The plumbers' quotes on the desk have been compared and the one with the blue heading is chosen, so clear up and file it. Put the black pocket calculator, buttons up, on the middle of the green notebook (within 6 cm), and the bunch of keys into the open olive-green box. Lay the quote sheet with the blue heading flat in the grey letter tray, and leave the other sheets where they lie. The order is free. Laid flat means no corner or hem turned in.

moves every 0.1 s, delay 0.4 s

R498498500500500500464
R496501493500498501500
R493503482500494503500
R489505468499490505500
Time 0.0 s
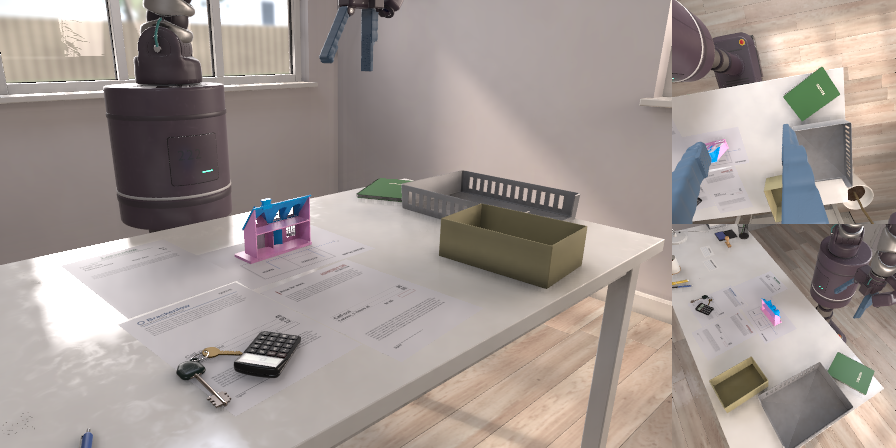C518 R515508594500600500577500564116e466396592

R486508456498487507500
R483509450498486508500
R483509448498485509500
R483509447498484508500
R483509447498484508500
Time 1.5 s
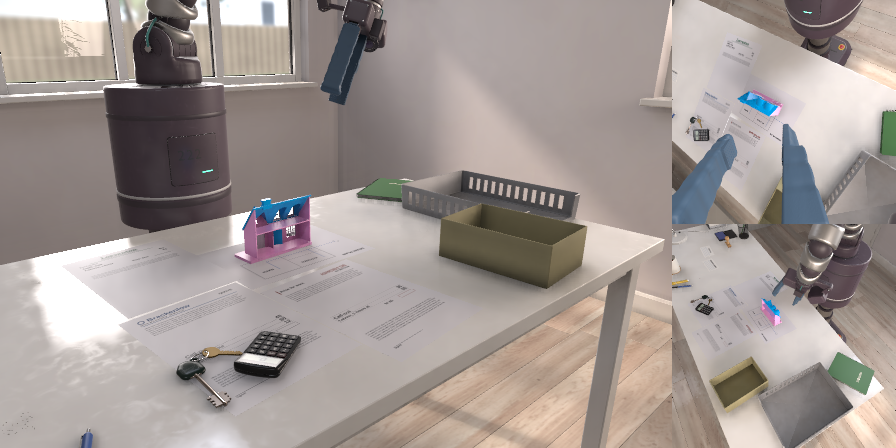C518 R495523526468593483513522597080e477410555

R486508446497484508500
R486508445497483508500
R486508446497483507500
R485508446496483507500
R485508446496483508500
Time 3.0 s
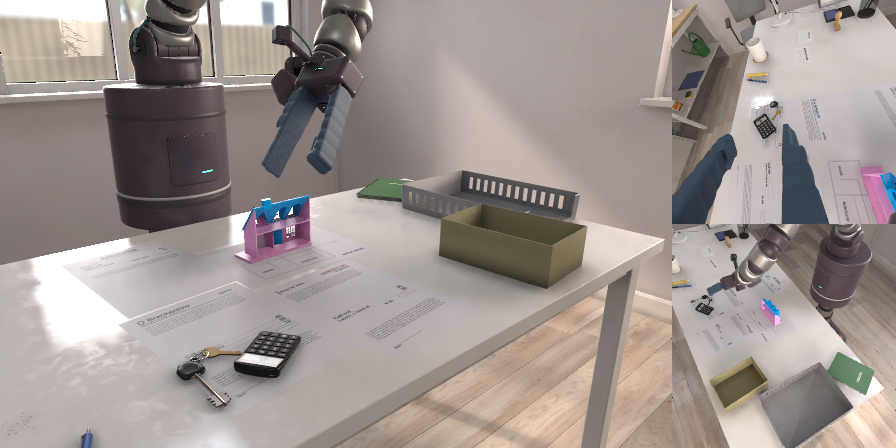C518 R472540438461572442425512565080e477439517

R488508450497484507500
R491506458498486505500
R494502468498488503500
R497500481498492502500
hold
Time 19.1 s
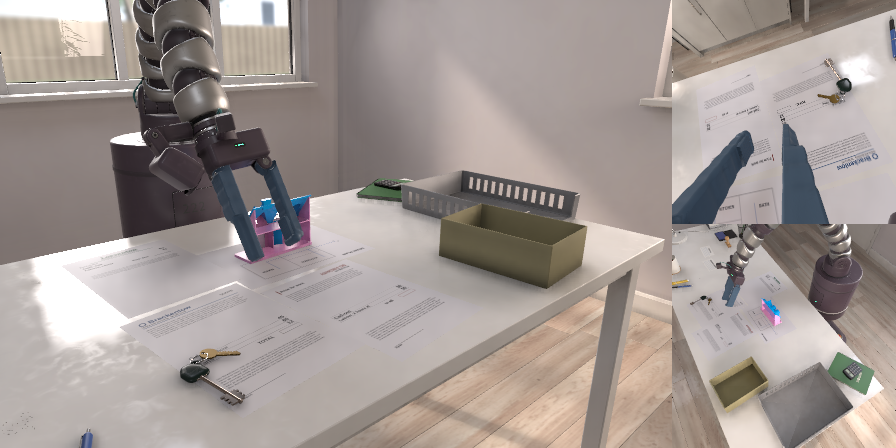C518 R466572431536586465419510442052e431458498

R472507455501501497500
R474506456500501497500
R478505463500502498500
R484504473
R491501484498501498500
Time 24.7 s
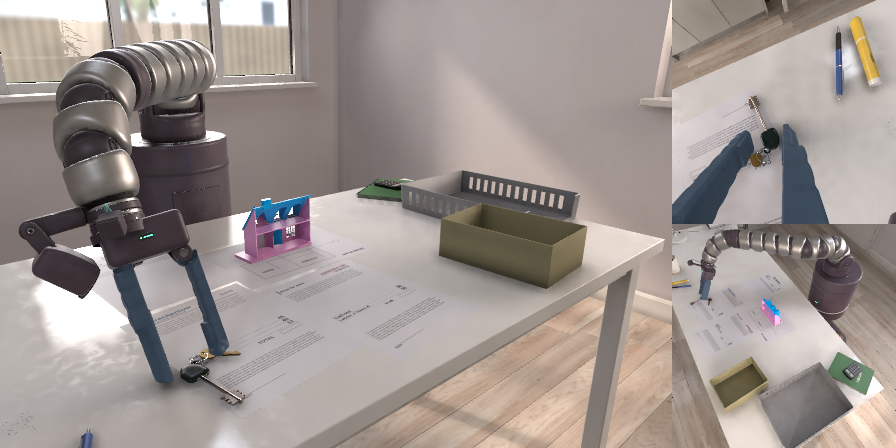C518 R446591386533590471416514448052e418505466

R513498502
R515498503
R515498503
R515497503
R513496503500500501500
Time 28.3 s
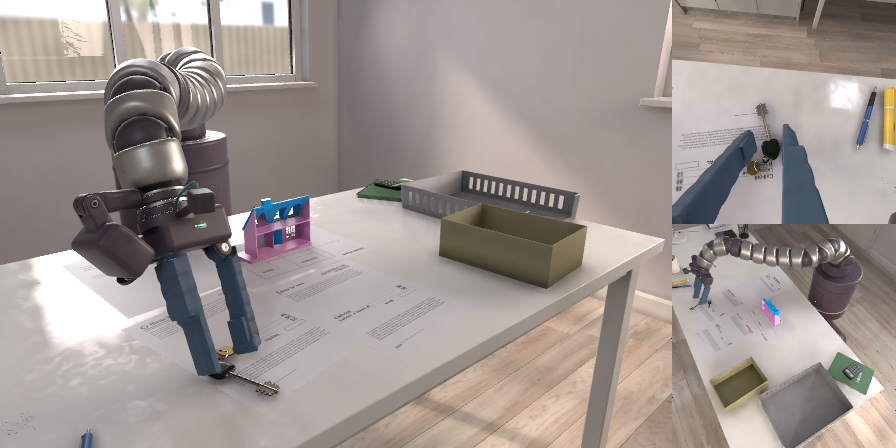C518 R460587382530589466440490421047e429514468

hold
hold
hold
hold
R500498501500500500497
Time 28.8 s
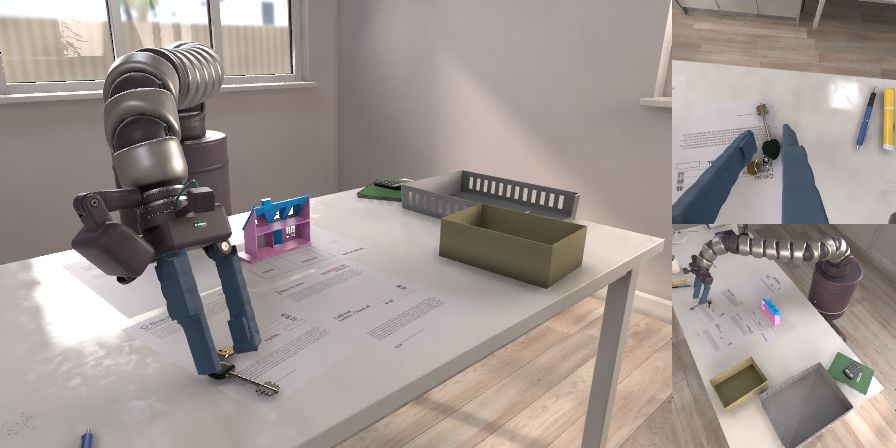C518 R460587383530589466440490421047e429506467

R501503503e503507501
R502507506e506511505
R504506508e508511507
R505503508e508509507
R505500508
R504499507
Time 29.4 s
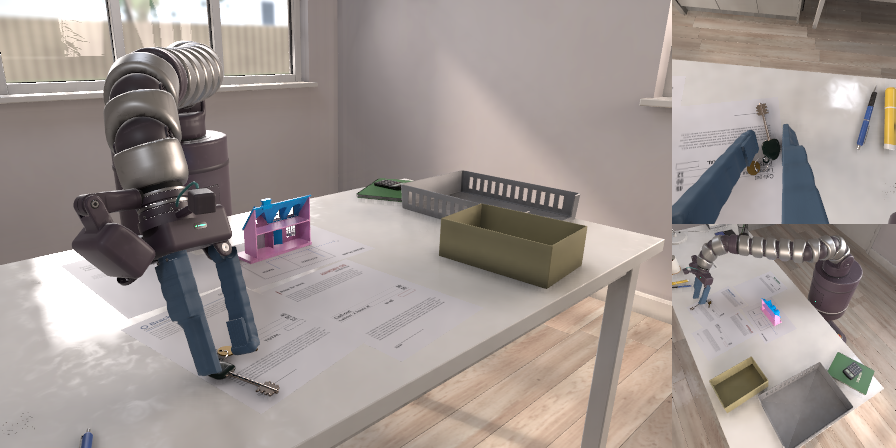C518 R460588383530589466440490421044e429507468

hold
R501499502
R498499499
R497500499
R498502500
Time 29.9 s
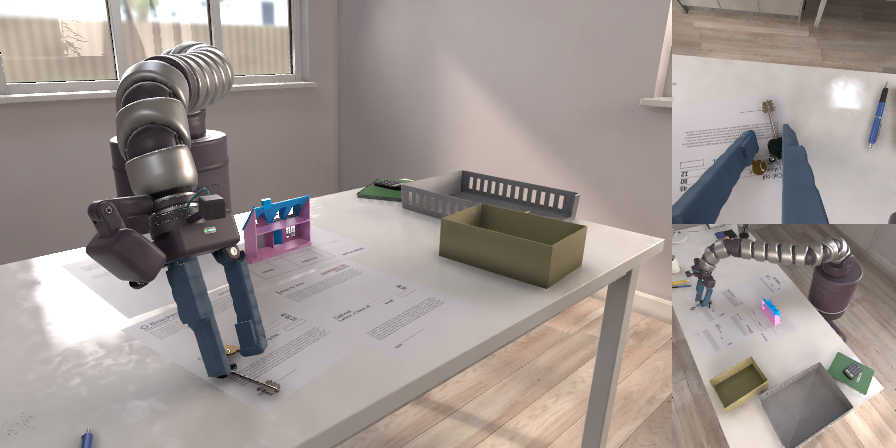C518 R462590387530589466440490421044e432509471

R501502501
R501501501
hold
hold
R500502500
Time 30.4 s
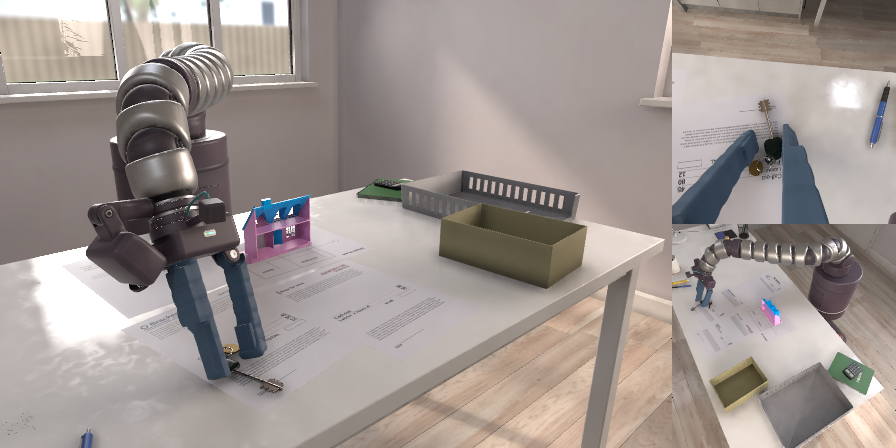C518 R461591386530589466440490421044e432510471

R500504500498500501500
hold
R501504501498501502497
R500504501497501502500
R500504500496500503494
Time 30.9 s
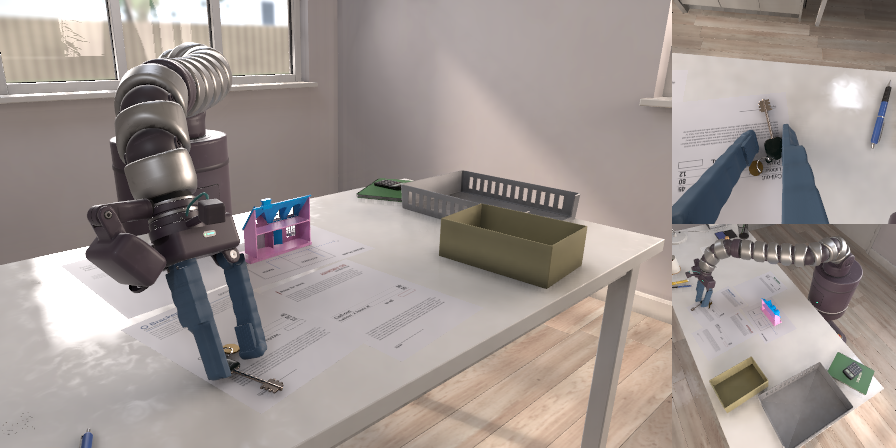C518 R461591386530590467440491420043e431511470

R499504499496500503500
R499504500497500503496
R498505501497501503500
R498504501498501502495
R498504500498500502500
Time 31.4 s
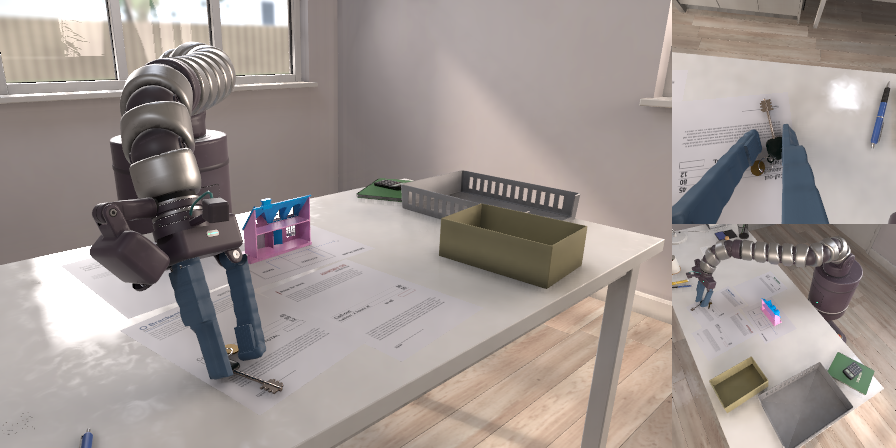C518 R462591386529589465440488421037e433510472

hold
R499503500
R498502500
hold
hold
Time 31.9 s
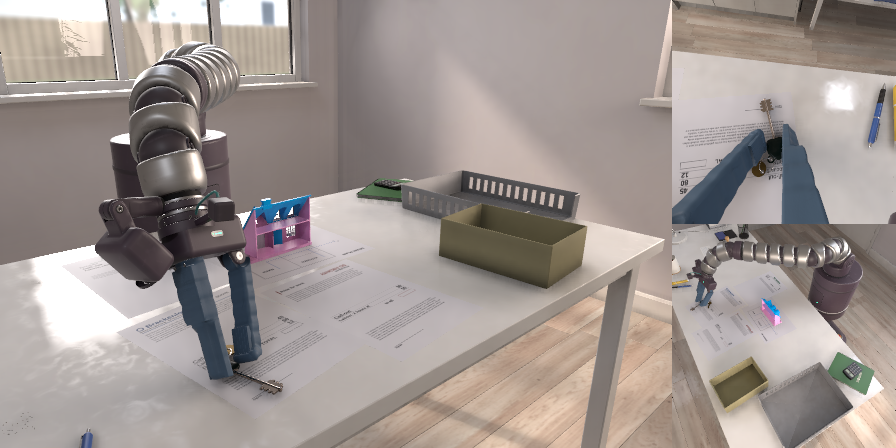C518 R462591386527589462440484421030e435510474

hold
R499499500502500499503
R498496500504500497507
R498494499504500496500
R498494499503500497507
hold
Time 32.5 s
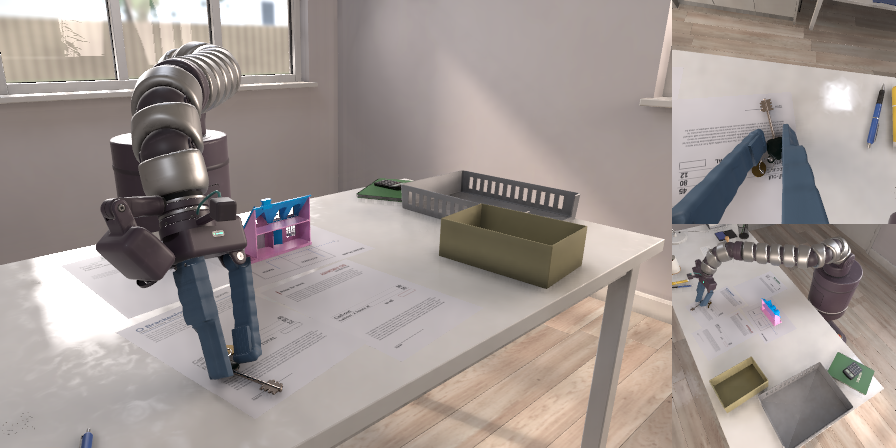C518 R462591386526589462440484421030e436510474

R500498501
R500501502499499500500
R500504501498500501500
R500505501
R500506501499500501500
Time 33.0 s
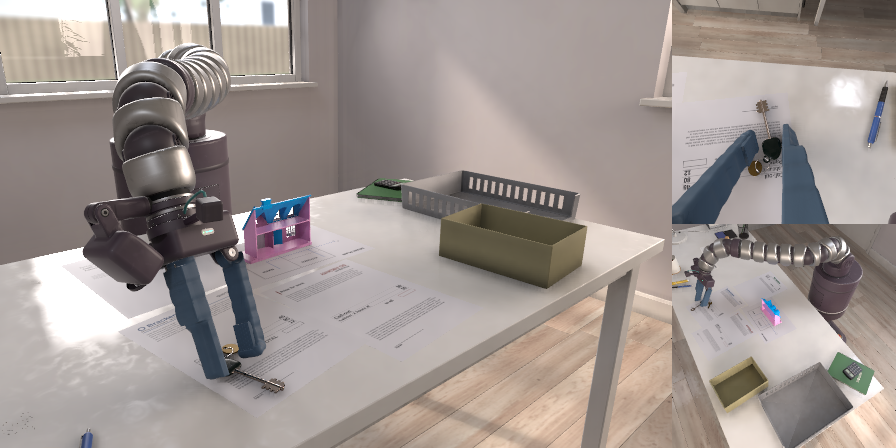C518 R461590385530590467439491421044e431511469

R499507500
hold
hold
R499507500499500501497
hold
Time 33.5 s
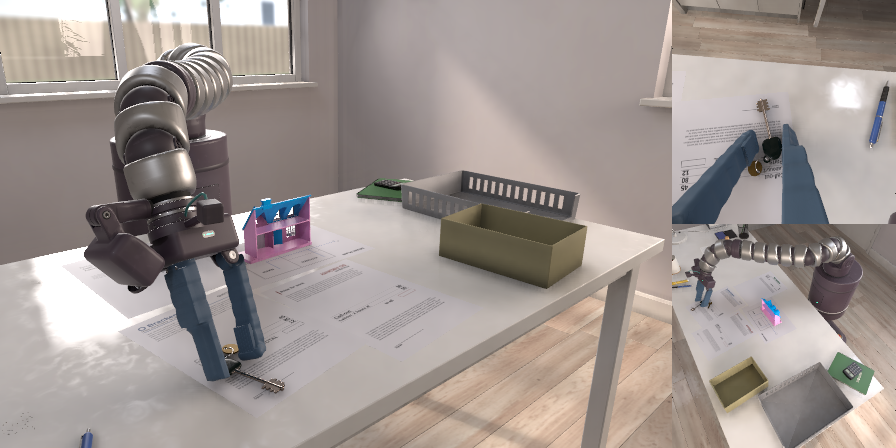C518 R461591386530589466440490421043e431512470

R500506501498500502500
R500506501
hold
hold
R499506501497500502500
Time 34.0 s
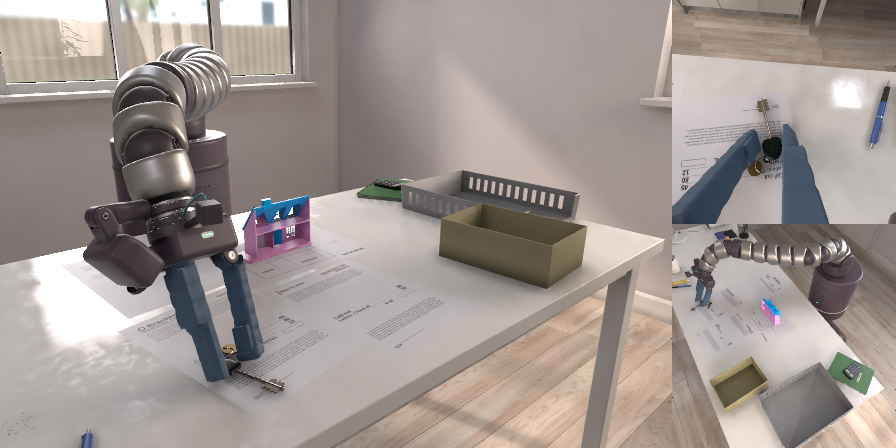C518 R461591386530589467440491421040e431512470

R499507501496500503500
R500507501
hold
hold
R499507500e505501503
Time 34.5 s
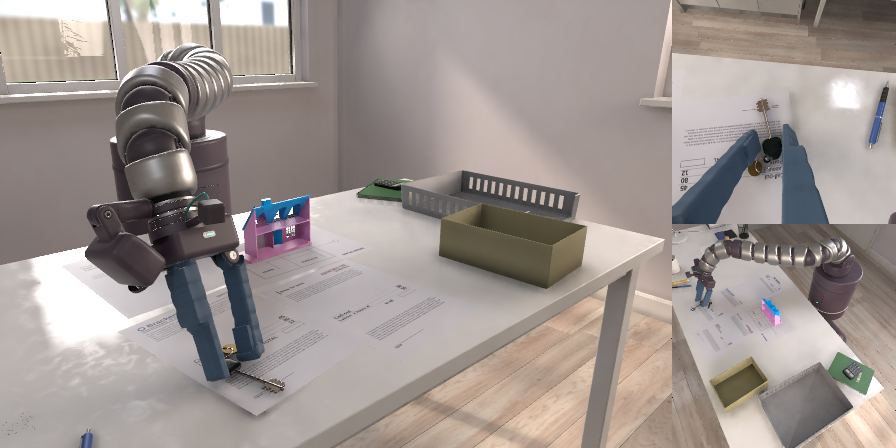C518 R461591386529589465440489421040e432512471

hold
R499507500497500502497
hold
hold
hold
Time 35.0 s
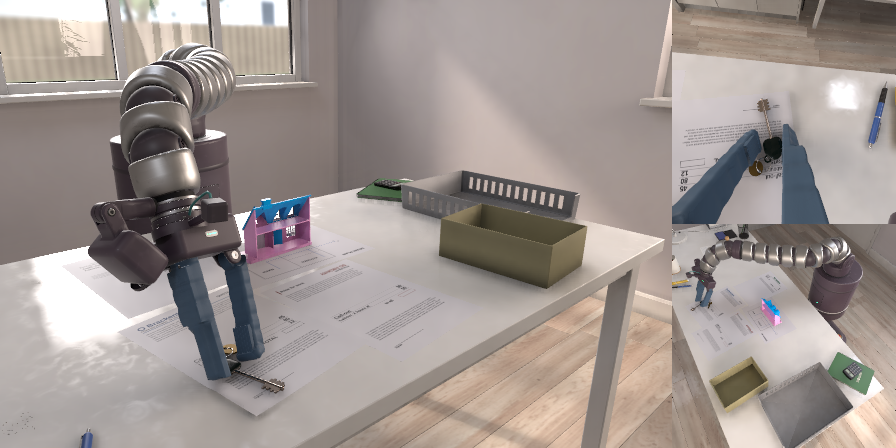C518 R461591386529589465440488421039e433511471

hold
hold
R498502499501501500500
R497497499503500498508
R497494497503500498500
R498493497502500498511
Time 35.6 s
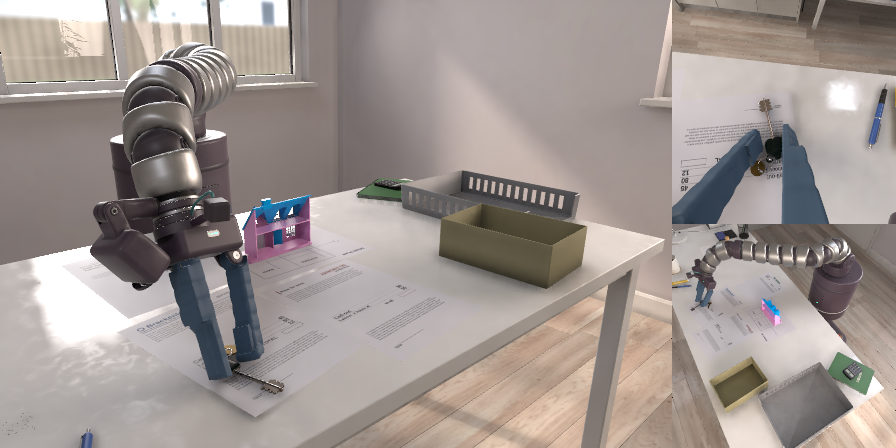C518 R462591386528589464440487421036e433511472

hold
R498500501
R500503502499500500500
R500505501
R500505501499500501500
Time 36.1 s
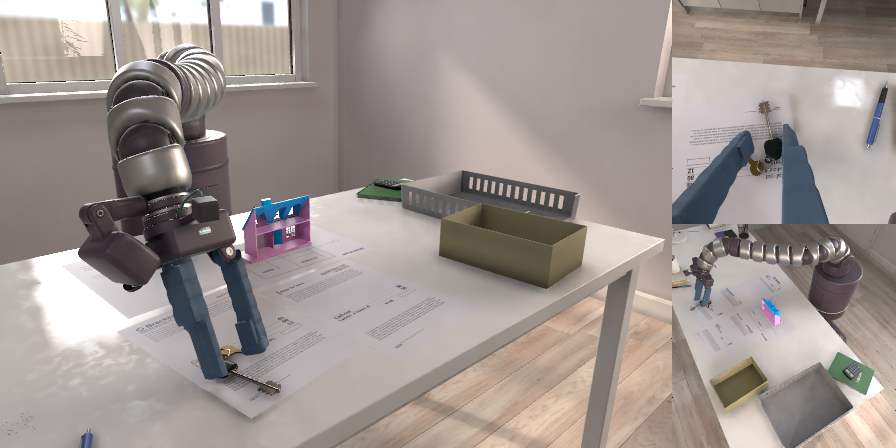C518 R461590385530590469440493421051e429512468

R499505502499500501500
hold
R500505502
hold
R500505502499500501497
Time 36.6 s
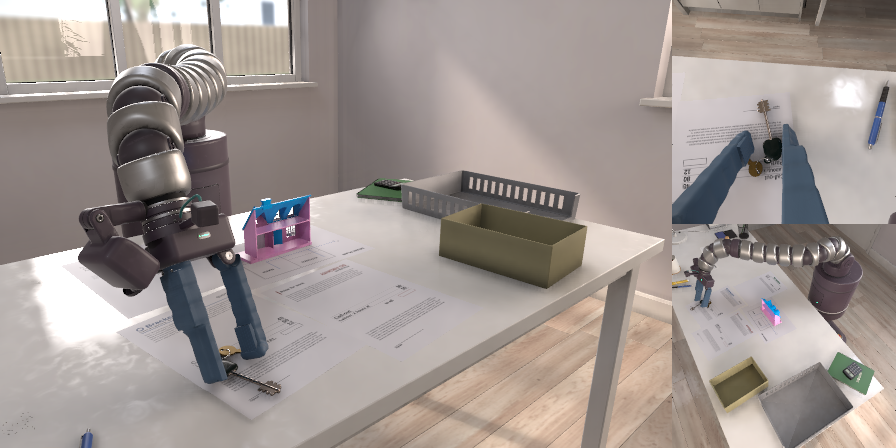C518 R461591385531590468440492421051e429513468

hold
hold
R500505503
R501505503
R501505503499499502500
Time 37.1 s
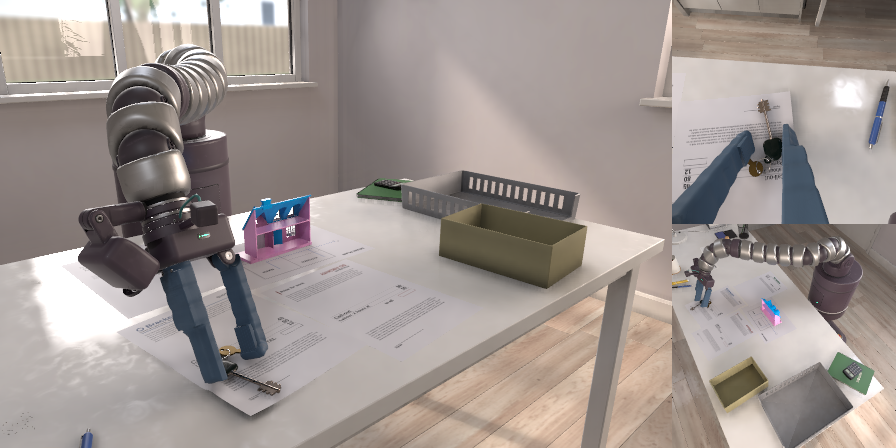C518 R461591385531589467439492421049e429513468

hold
hold
hold
hold
R500505502499500501497
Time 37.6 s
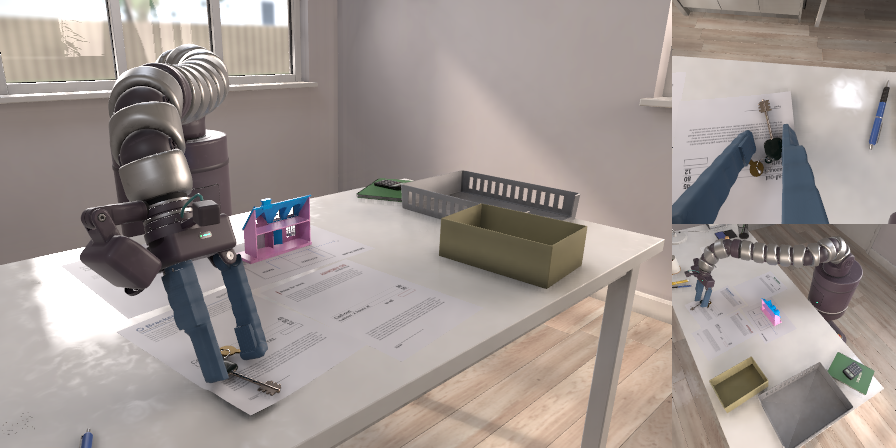C518 R461591385531589467440491421048e430513469

hold
hold
R500505502499500502500
hold
hold
R499505502
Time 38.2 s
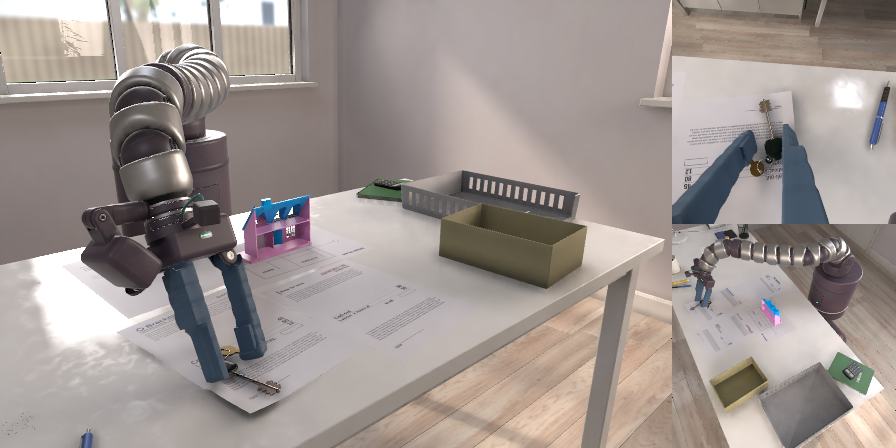C518 R461591385531589467440492421046e430513469

hold
hold
R499505502499500501497
hold
R500505502
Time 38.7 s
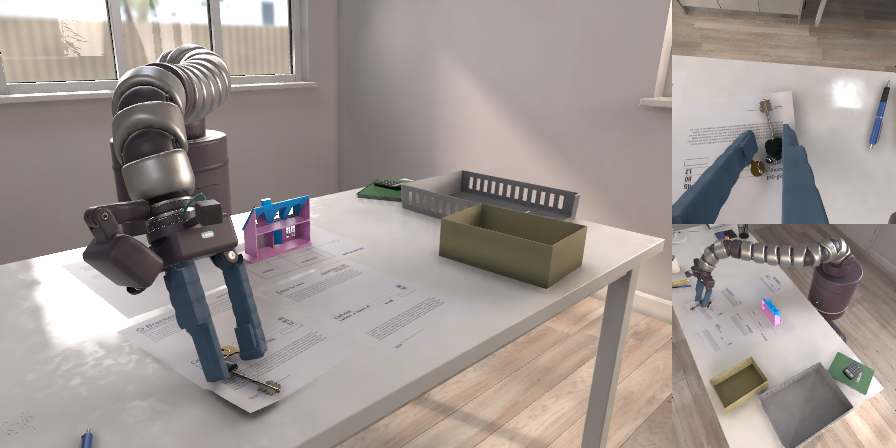C518 R461591385530589467440491421046e431513469

R500505502499500502500
Re505500503
hold
hold
R500506503
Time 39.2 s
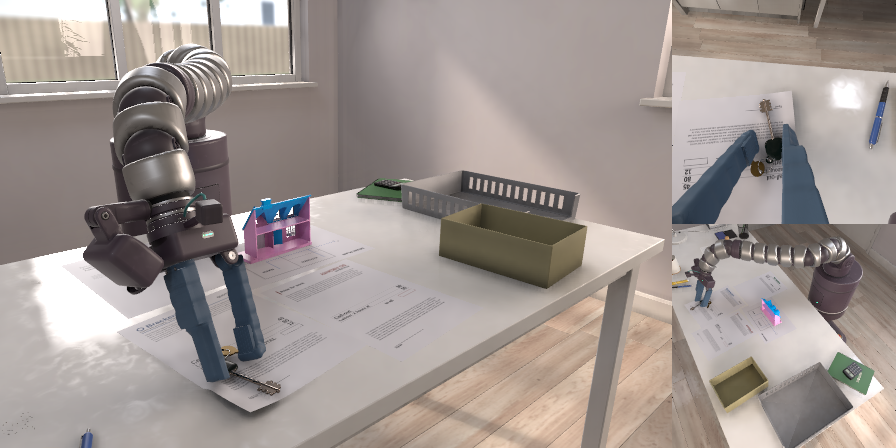C518 R461591385530589466439490421043e431513470

R501506504498500502500
R502506504
hold
R501506503
R501506504498499502500
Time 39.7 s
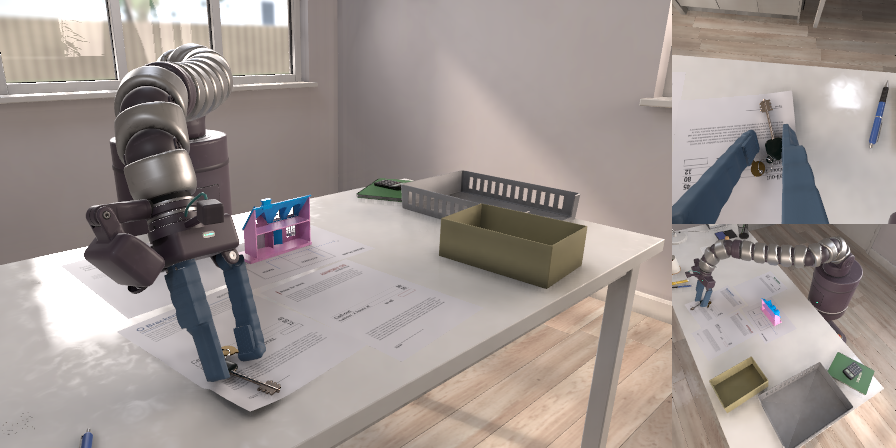C518 R461591385530589466439490421042e431512470

hold
R501507503
R501507503
hold
hold
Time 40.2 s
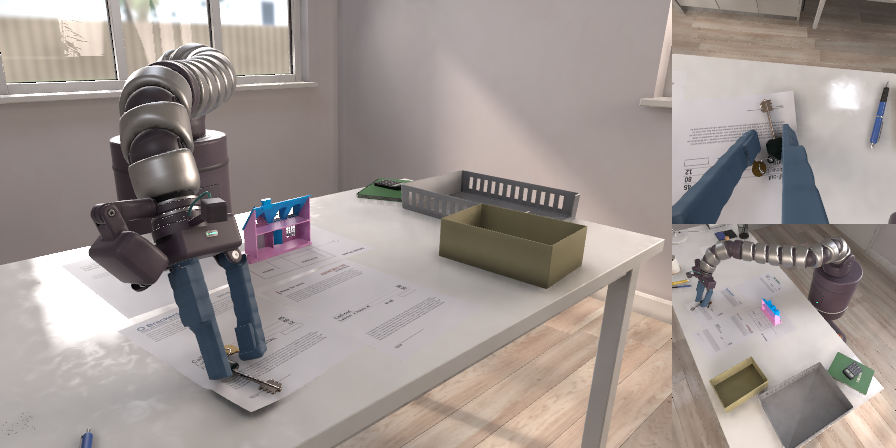C518 R462591386529589465440489421040e433511472

hold
hold
R501508502
hold
R501508502499500502496
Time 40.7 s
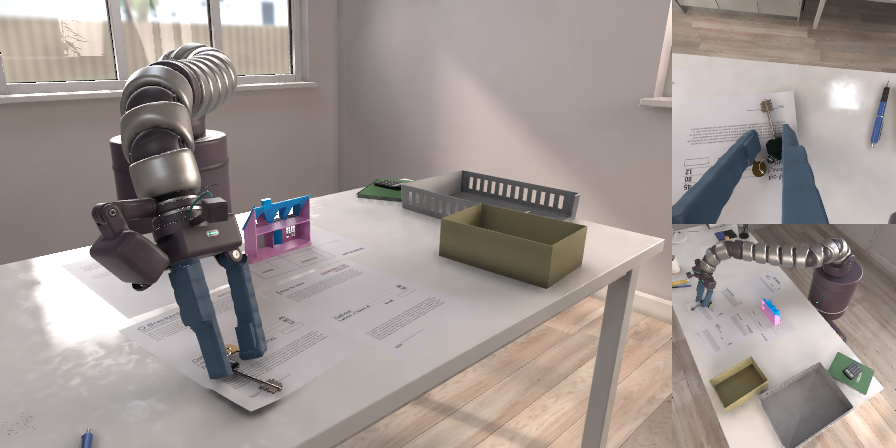C518 R462591387529589465440489421040e433511472

hold
hold
R500507502498500502497
Re504501502
hold
hold
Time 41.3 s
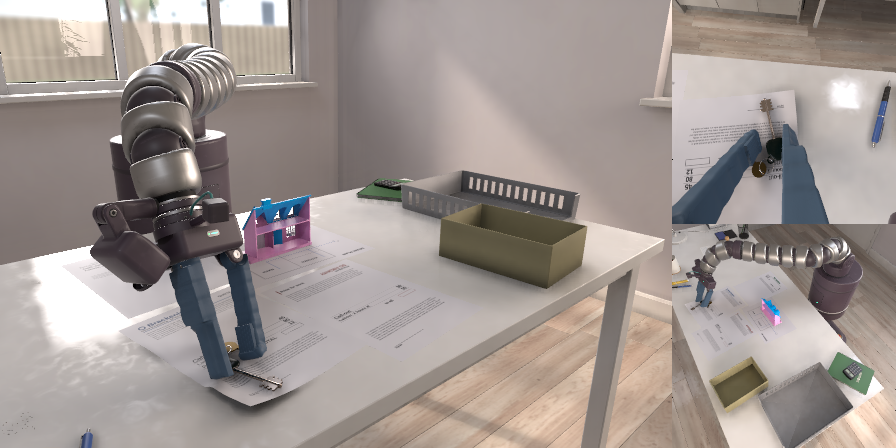C518 R462591387529589465439489421037e433512472

hold
hold
hold
R500508501
R500508501499499501500
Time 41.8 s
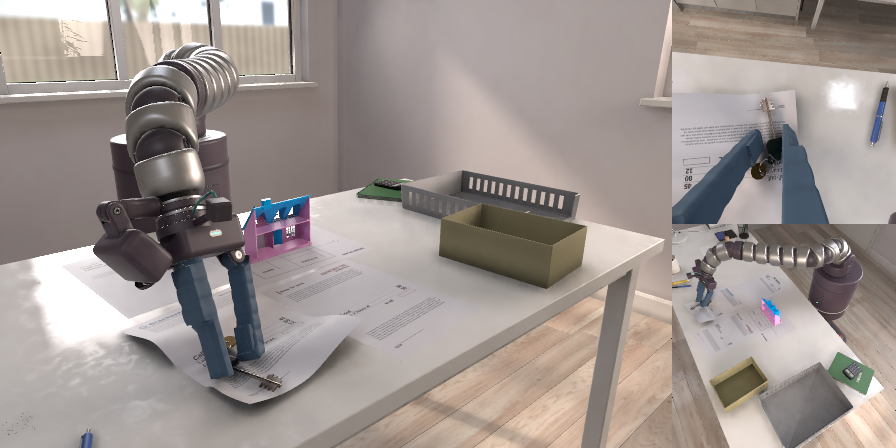C518 R462591387528589464439487421034e434511473

hold
R500508501499500501490
R500508501499500501490
R500507501499500501497
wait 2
R500504501501500500500
R500502501
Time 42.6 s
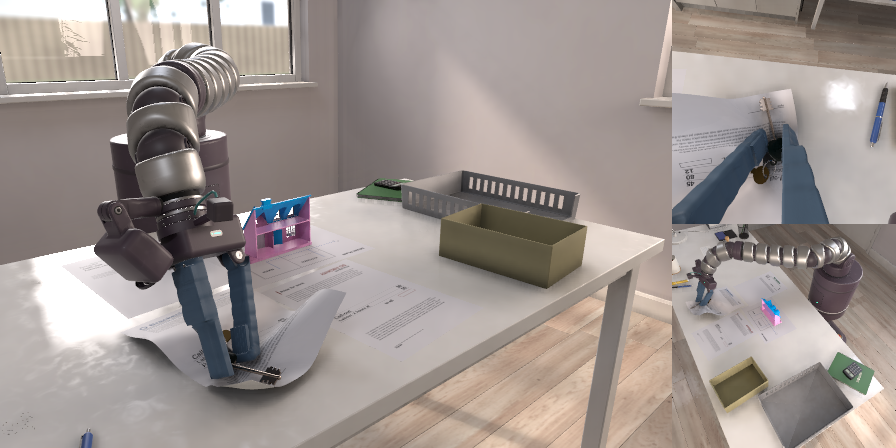C518 R462591387528589463440486421026e435511473

R499501501
hold
hold
R500501501
hold
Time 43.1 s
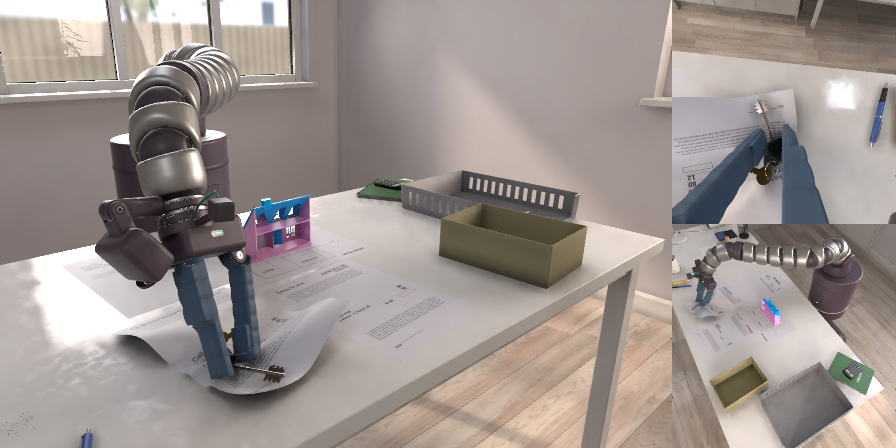C518 R462591387527589464440486421027e435511473

hold
hold
hold
hold
hold
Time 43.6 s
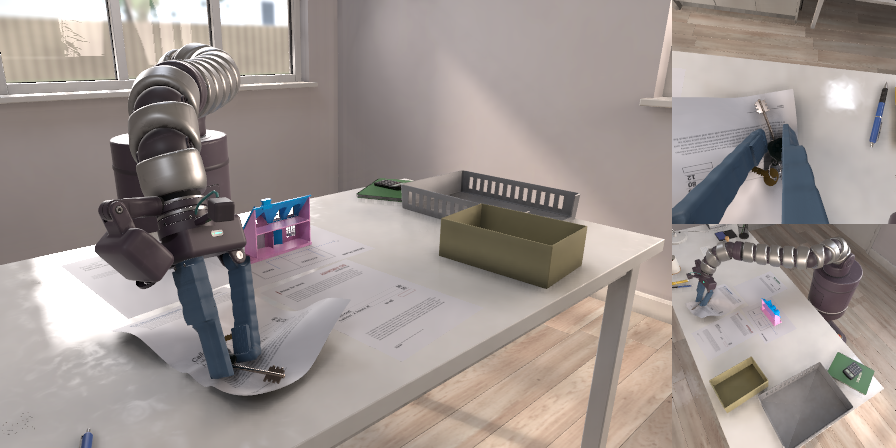C518 R462591387527589463440486421028e435511473

hold
hold
hold
hold
hold
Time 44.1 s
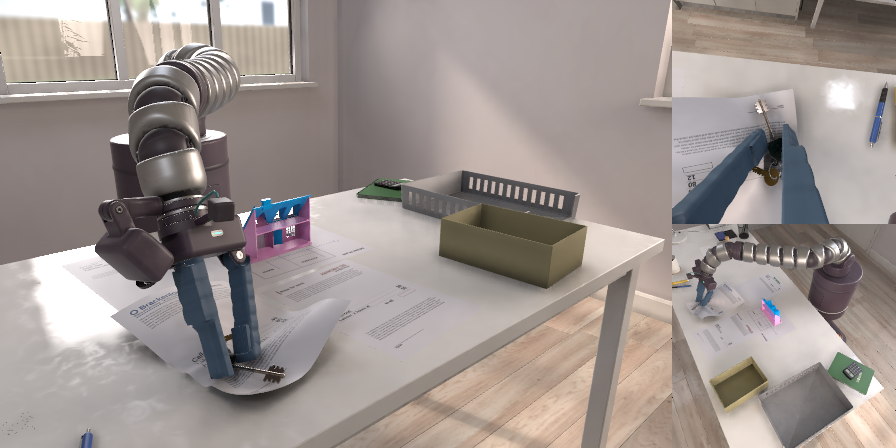C518 R462591387527589463440486421028e435511473

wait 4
R500501501500500500494
hold
R500501501500500500497
hold
hold
hold
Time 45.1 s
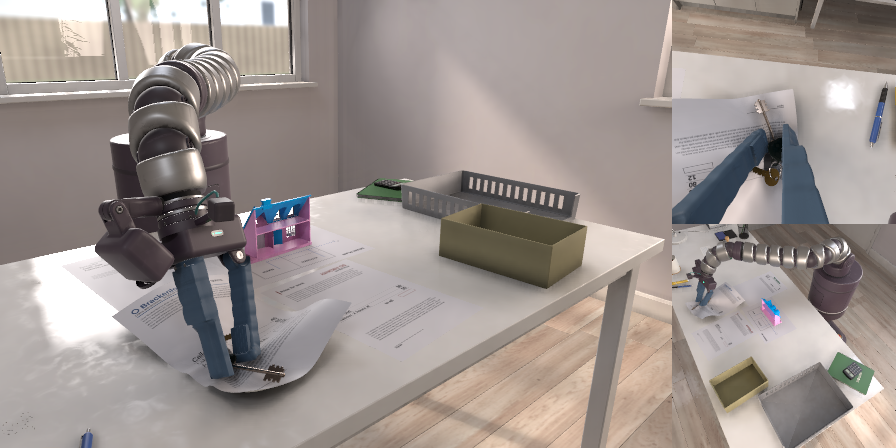C518 R462591387527589463440486421027e435511473

hold
hold
hold
hold
R499501501500499499493
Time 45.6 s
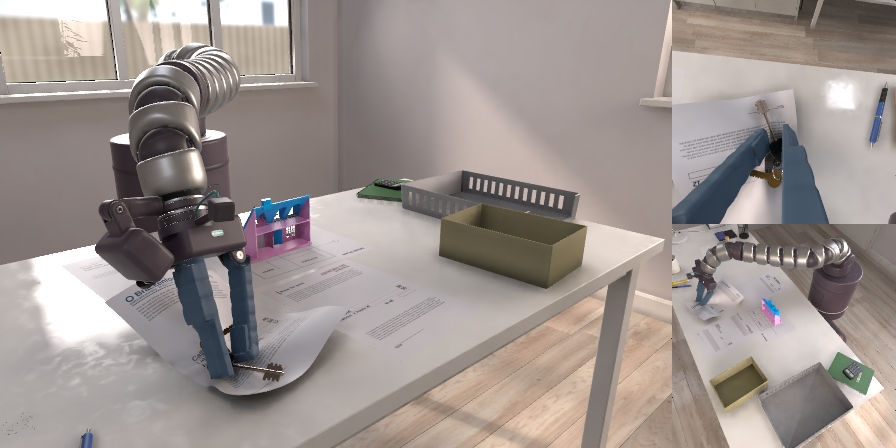C518 R462591387527589463440486421024e435511473

hold
R500500501500500500497
hold
hold
R500500501500500500494
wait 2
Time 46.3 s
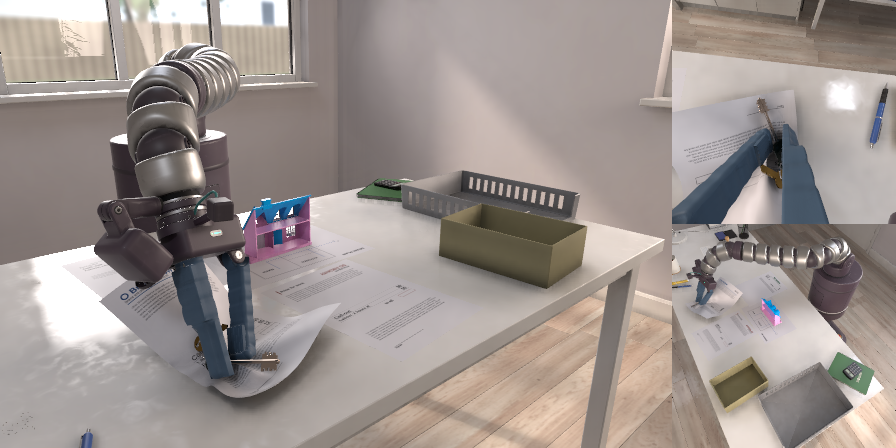C518 R462591387528589463440486421019e435511473

R500499501
hold
R500498501
hold
hold
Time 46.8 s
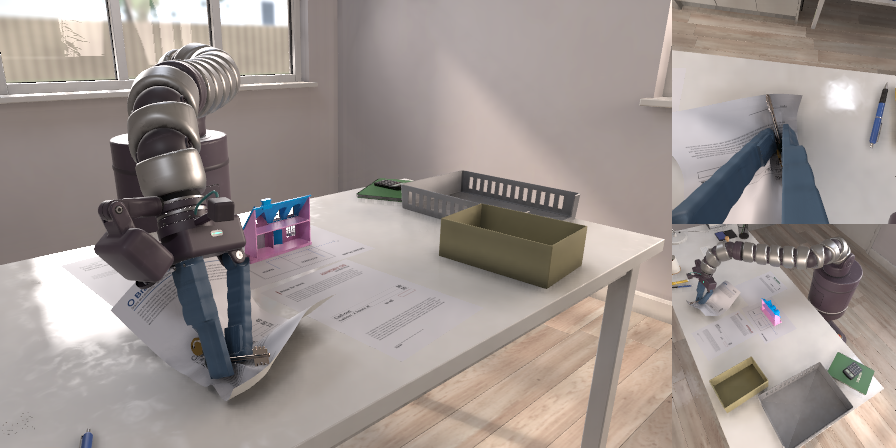C518 R462591387527589463440486421014e435511473

hold
hold
hold
hold
hold
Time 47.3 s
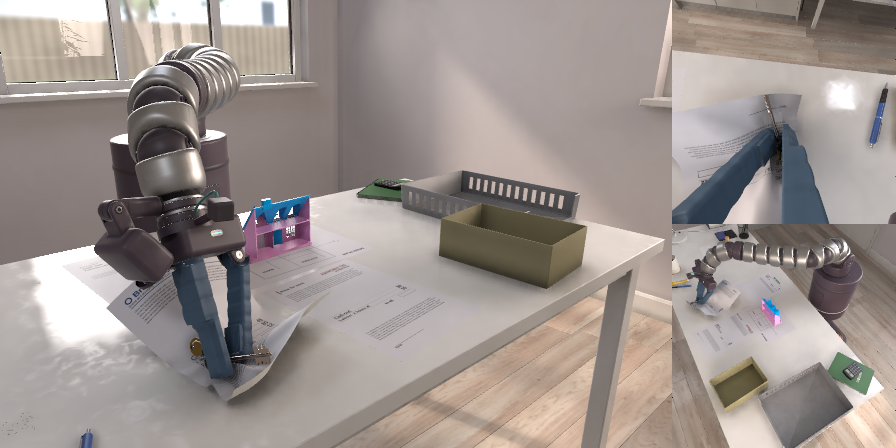C518 R462591387527589464440486421014e435511473

hold
R500498501500500500503
hold
hold
R499498501500500500497
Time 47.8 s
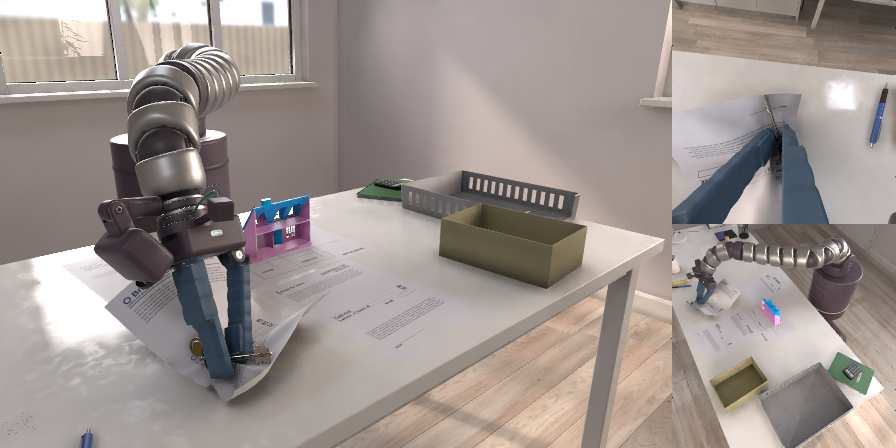C518 R462591387527589464440486421013e435511473

hold
R500498501500500500492
Re501498499
R500499501500500500508
hold
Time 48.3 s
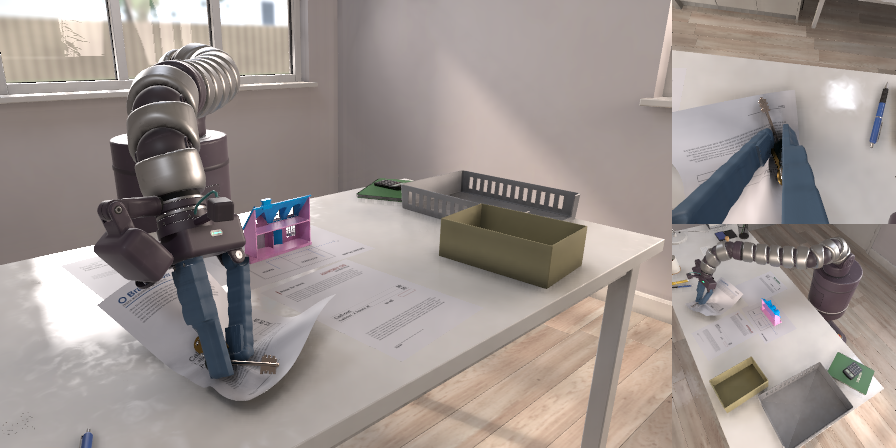C518 R462591387527589464440486421014e435511473

R500499502500500500500
hold
hold
hold
hold
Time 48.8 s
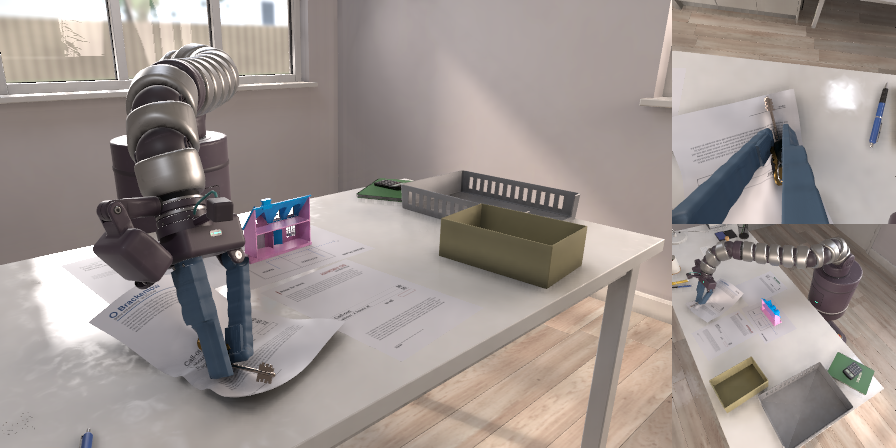C518 R462591387527589464440487421016e434510473

hold
hold
hold
hold
hold
hold
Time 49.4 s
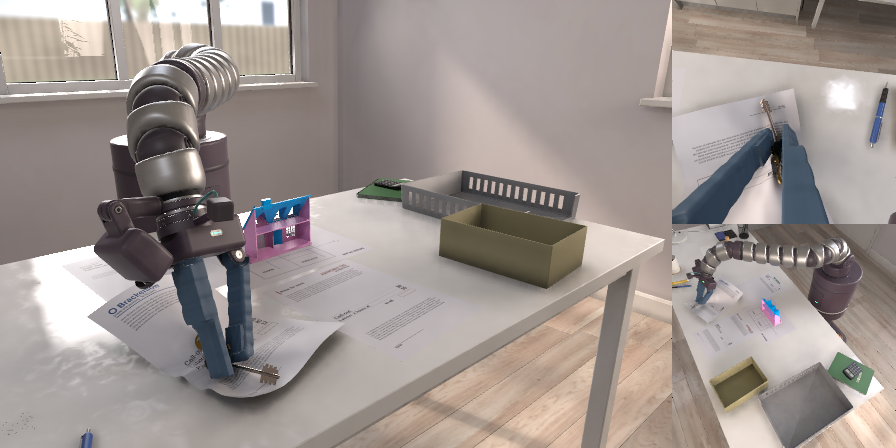C518 R462591387527589464440487421016e435510473

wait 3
R500496501
R500495501
R500495501
R500496501500500500492
R500497501500500500492
R499498501499500500494
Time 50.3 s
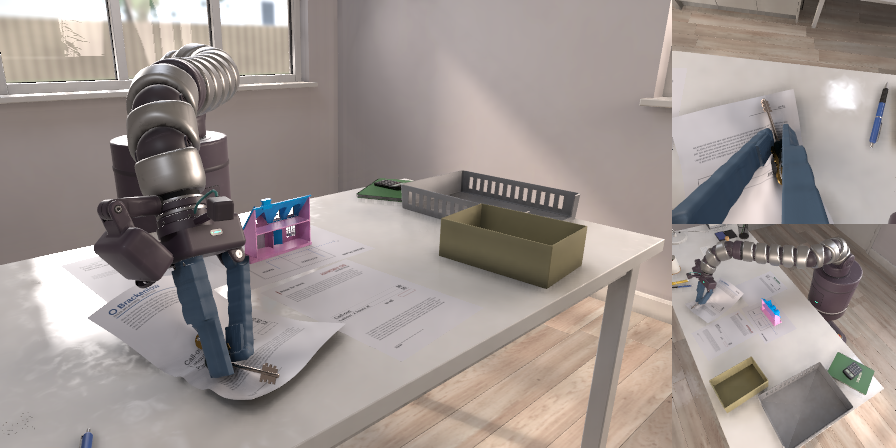C518 R462591387527589464440487421016e435510473

hold
R500498501
hold
hold
hold
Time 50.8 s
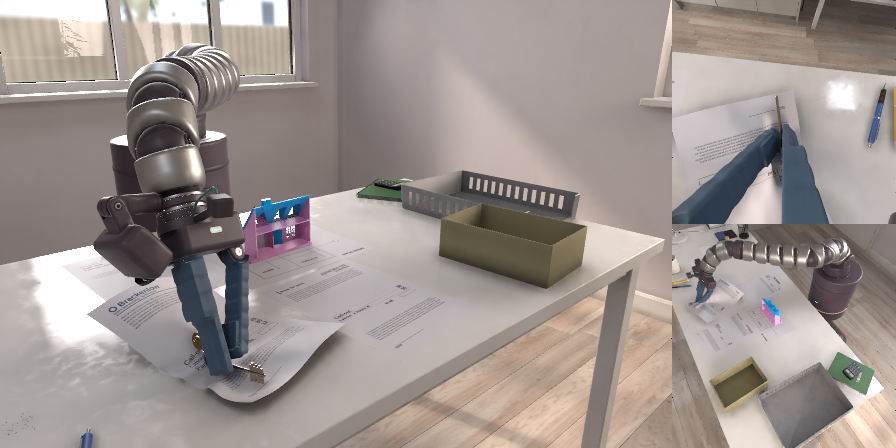C518 R462590387528589464440486421007e435510473

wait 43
R500497501
hold
hold
hold
hold
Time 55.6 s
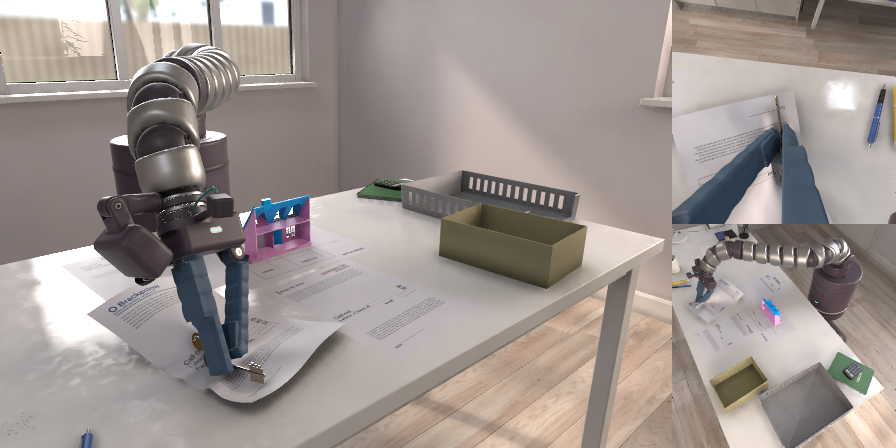C518 R462590387527589464440486421007e435510473

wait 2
R500492501
R500486502
R500480504e500498502
R499476506e500503505
R500471508500500500500
